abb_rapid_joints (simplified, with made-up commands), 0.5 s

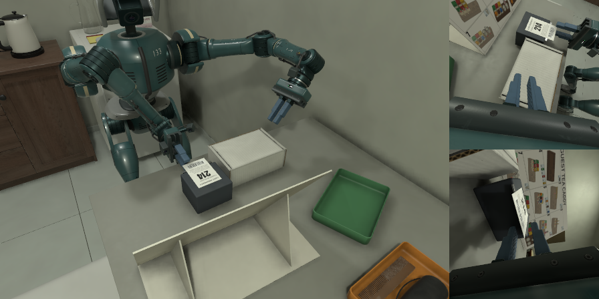R joints 116 -9 -144 113 -157 91 62, 525 -14 78, 100 2 -9, 9 0 100, 26. L joints 106 50 -100 61 -40 80 -70, 582 272 186, 14 -70 -71, -98 -18 -1, 13. Torso joints 245. Base. Camera 1196 -251 681, -69 38 -62, 49 87 0
T_ROB_R: MoveAbsJ [115.6,-9.4,-144.0,113.0,-156.8,91.0,61.9], v10, fine, tool0;
T_ROB_R: g_MoveTo 26.1;
T_ROB_L: MoveAbsJ [105.7,49.8,-100.0,61.0,-40.2,79.7,-70.4], v10, fine, tool0;
T_ROB_L: g_MoveTo 13.0;
Set_torso [245.4];
Set_base [0.0,0.0,0.0];

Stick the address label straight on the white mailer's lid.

T_ROB_R: MoveAbsJ [115.6,-9.4,-144.0,113.1,-156.8,91.1,61.9], v10, fine, tool0;
T_ROB_R: g_MoveTo 0.1;
Set_base [0.0,0.3,0.0];
